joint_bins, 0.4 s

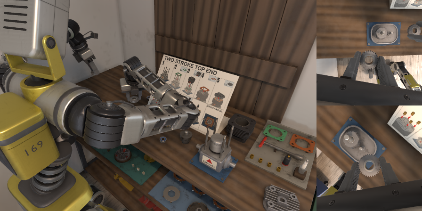R joints 67 16 -68 104 -120 91 31, 433 37 146, 24 27 -93, 75 -66 0, 42. L joints 91 65 -68 130 -88 94 46, 376 218 263, 30 -10 -95, -33 -94 0, 35. Torso joints 408. Base. Camera -189 -545 679, 67 48 -57, 57 -82 -1

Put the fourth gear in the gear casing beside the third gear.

130 79 112 66 121 105 102 74 128 128 128 128 128 128 128 0 128 128 128 128
